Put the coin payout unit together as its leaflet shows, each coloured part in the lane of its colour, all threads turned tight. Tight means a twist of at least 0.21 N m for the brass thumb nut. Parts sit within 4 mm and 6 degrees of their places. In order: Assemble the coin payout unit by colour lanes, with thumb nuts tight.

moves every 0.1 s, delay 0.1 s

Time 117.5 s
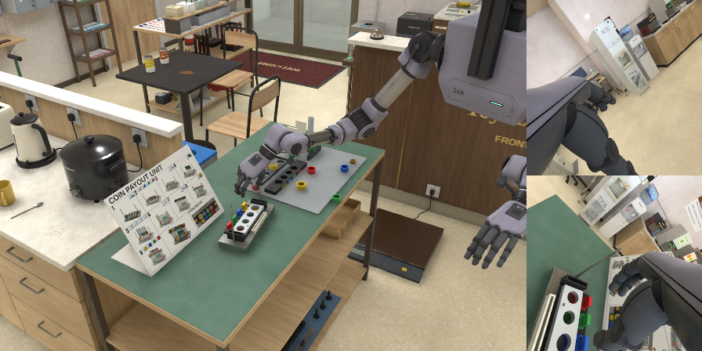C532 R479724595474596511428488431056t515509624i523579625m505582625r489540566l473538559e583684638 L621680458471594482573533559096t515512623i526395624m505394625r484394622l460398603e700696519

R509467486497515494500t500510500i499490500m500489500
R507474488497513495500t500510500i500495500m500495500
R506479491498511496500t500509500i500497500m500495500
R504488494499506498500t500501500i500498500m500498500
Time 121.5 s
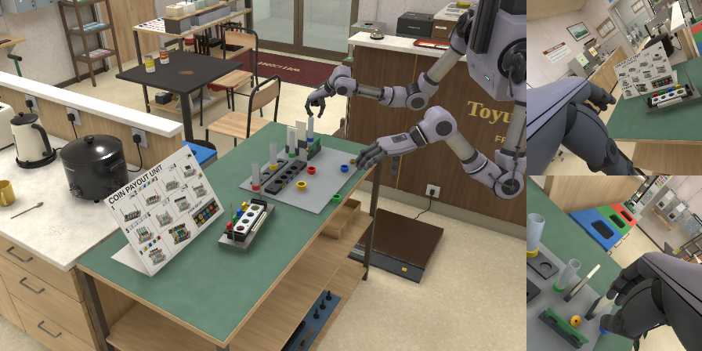C532 R550721734500600504411498546022t515529625i522566625m505565626r489540566l473538560e651687706 L578680556466594504594533502096t515512623i526395624m505394625r484394622l460398603e678696556

R501542492497508500500
R501536497
R500525499
R500515500
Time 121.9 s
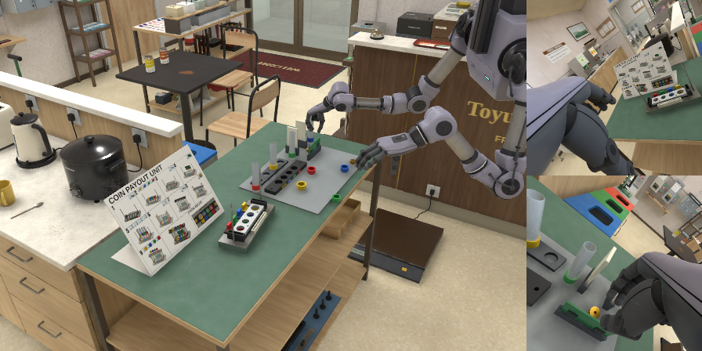C532 R551737731500600500416500554022t515529625i522566625m505565626r489540566l473538560e651689700 L578680556466594504594533502096t515512623i526395624m505394625r484394622l460398603e678696556

R500507500
hold
hold
R500500500
R500502500
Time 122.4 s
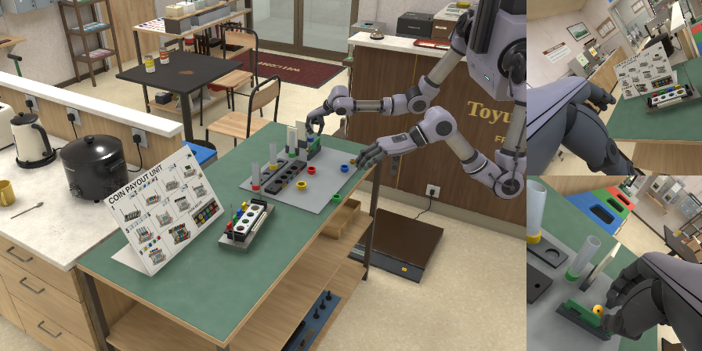C532 R550739731500600500416500554022t515529625i522566625m505565626r489540566l473538560e651689699 L578680556466594504594533502096t515512623i526395624m505394625r484394622l460398603e678696556

R500509500499500500500
R500516500
R500523500
R500525500
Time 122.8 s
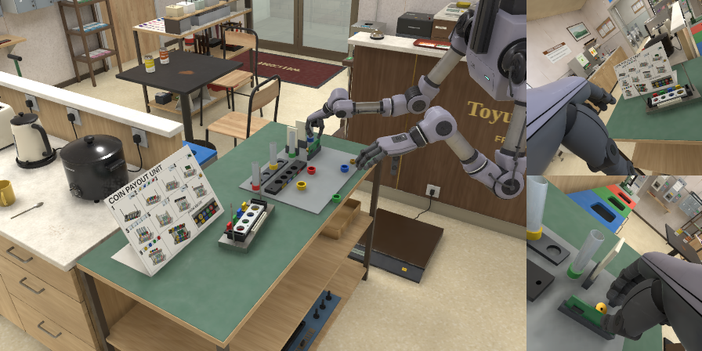C532 R550743731500600500416500554022t515529625i522566625m505565626r489540566l473538560e650689699 L578680556466594504594533502096t515512623i526395624m505394625r484394622l460398603e678696556

R500523500
R500520500
R500514499
R500508499
